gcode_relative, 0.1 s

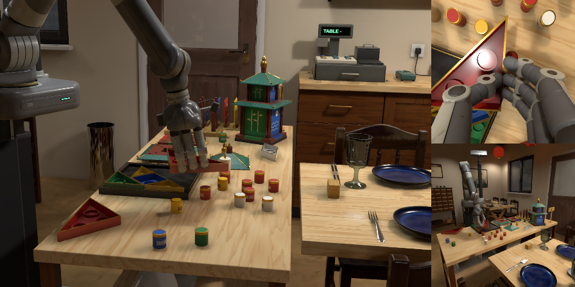R 593 154 101, 12 18 -98, 69 -72 -4, 0, tips 0 -12 175, 30 8 177, 0 8 177, -30 8 178. Base. Camera 1417 -949 515, -54 80 -25, 83 56 2

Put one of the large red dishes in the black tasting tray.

G91 G1 X-20.2 Y13.5 Z0.3 A0.0 B0.1 C4.2 S0.0
